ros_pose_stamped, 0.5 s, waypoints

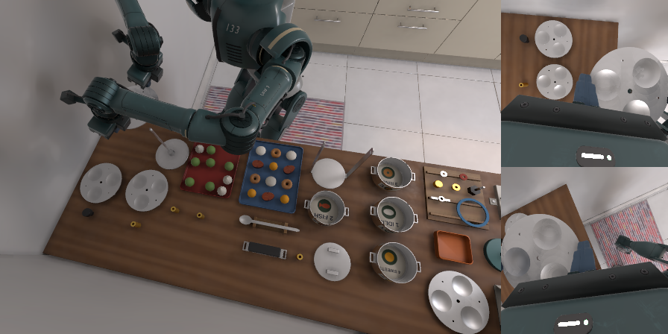R 421 -25 273, 24 -42 -87, -85 -52 2, 0. L 573 70 272, 28 -41 -87, -84 -54 -2, 0. Base. Camera 427 619 833, -17 -34 -93, -81 58 -6
right_pose: {position: {x: 0.4208, y: -0.0252, z: 0.2727}, orientation: {x: 0.846, y: -0.470, z: 0.214, w: 0.132}}
right_gripper: {position: 0.0000}
left_pose: {position: {x: 0.5727, y: 0.0703, z: 0.2722}, orientation: {x: 0.846, y: -0.467, z: 0.230, w: 0.113}}
left_gripper: {position: 0.0000}
base: {forward: 0.0000, left: 0.0000, turn_left: 0.000}

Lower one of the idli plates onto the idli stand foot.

right_pose: {position: {x: 0.4239, y: -0.0201, z: 0.2753}, orientation: {x: 0.847, y: -0.469, z: 0.222, w: 0.118}}
left_pose: {position: {x: 0.5636, y: 0.0649, z: 0.2742}, orientation: {x: 0.843, y: -0.471, z: 0.226, w: 0.126}}
base: {forward: -0.0613, left: 0.0346, turn_left: 0.195}
